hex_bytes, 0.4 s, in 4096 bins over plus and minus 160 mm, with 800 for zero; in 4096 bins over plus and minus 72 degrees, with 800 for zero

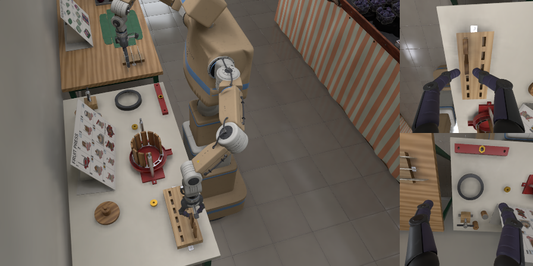R -399 1222 1566, 0 100 0, 29 0 -96, 126, tips 0 -74 146, 0 74 147. L -18 1378 687, 0 100 0, -96 0 -28, 23, tips 0 20 146, 0 -20 147. Base. Camera 1537, 1 77 64, 100 -1 0

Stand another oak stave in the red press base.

8008008008008008000008008008008008008007F27FC844800800800D00800800800800800800800800800
